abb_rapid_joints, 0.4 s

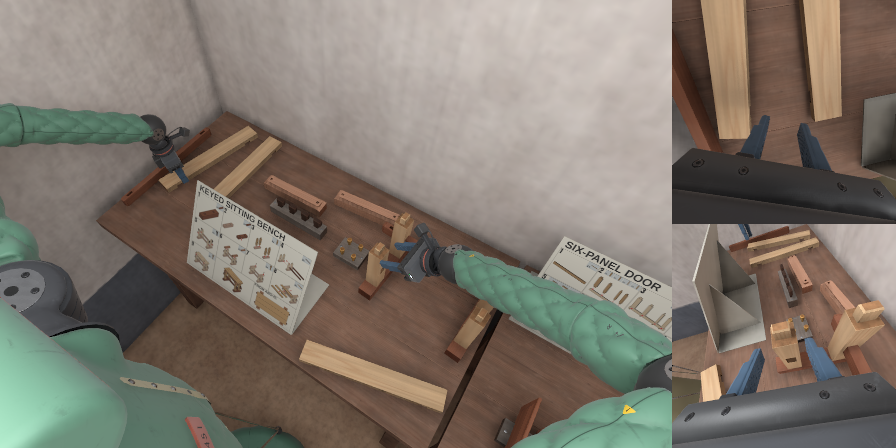R joints 101 25 -135 100 -2 20 78, 714 61 228, -10 76 -64, 99 12 0, 58. L joints 75 92 -111 91 98 -48 -18, 510 802 102, 10 -11 -99, -21 -97 9, 40. Torso joints 873. Base. Camera 234 -222 1193, 38 40 -83, 71 -70 -1
T_ROB_R: MoveAbsJ [100.6,24.5,-134.7,100.4,-1.7,20.0,78.0], vmax, fine, tool0;
T_ROB_R: g_MoveTo 57.8;
T_ROB_L: MoveAbsJ [74.6,91.8,-110.9,91.4,98.0,-48.4,-17.7], vmax, fine, tool0;
T_ROB_L: g_MoveTo 39.8;
Set_torso [873.2];
Set_base [0.0,0.0,0.0];

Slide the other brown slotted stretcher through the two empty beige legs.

T_ROB_L: MoveAbsJ [70.7,92.1,-110.9,83.1,99.7,-48.3,-10.8], vmax, fine, tool0;
Set_base [0.1,0.0,0.0];
